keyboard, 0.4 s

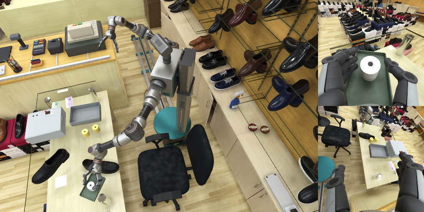R -471 1064 1370, -18 59 -79, -91 -41 -10, 126, tips 0 -75 145, 23 74 147, 0 74 147, -23 74 147. L -545 1430 371, -28 38 -88, -95 0 30, 65, tips 0 42 145, 23 -40 147, 0 -40 147, -23 -40 147. Base. Camera 1631, -4 81 58, 100 5 0

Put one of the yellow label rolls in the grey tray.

L> d1 r63 w35 i7 e1 l3 z8 thumb 0 2 0 index 0 -2 0 middle 0 -2 0 ring 0 -2 0
